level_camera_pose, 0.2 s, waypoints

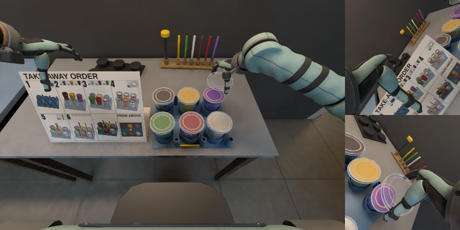R 182 381 413, 0 100 0, -26 0 97, 81, tips 14 -17 100, 18 90 101, 3 102 98. L -294 258 310, 0 100 0, -24 0 -97, 81, tips 13 24 95, 18 -102 96, 3 -103 97. Base. Head 0 52. Camera 584, 0 83 56, 100 0 0
R546595353500600500474500597081t500500500i500500500m500500500 L426564328500600500476500403081t500500500i500500500m500500500 B500500500 E500500

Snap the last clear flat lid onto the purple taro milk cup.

R545595353500600500475500597081t500505502i500495502 L426565328500600500476500403081 B499500496
